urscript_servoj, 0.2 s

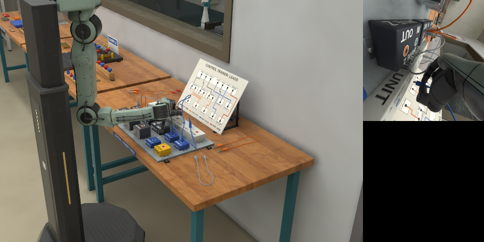R joints 35 -9 109 72 -84 -153, 530 -33 93, 92 12 -38, -11 99 3, 0, tips 23 42 129, 26 66 131, 8 54 75, -13 52 67. Torso joints 615. Base. Camera -587 -1844 1078, 48 76 -44, 85 -53 1
servoj([0.6108, -0.1522, 1.8971, 1.2631, -1.4734, -2.6629])
rq_move(255)
set_thumb([0.023, 0.042, 0.129])
set_index([0.026, 0.066, 0.131])
set_middle([0.008, 0.054, 0.075])
set_ring([-0.013, 0.052, 0.067])
set_torso([0.615])
set_base([0.000, 0.000, 0.0000])

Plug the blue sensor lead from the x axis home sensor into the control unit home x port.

servoj([0.6134, -0.1559, 1.8778, 1.2759, -1.4640, -2.6960])
set_thumb([0.023, 0.051, 0.125])
set_index([0.027, 0.058, 0.127])
set_middle([0.008, 0.054, 0.076])
set_base([0.000, 0.000, -0.0002])
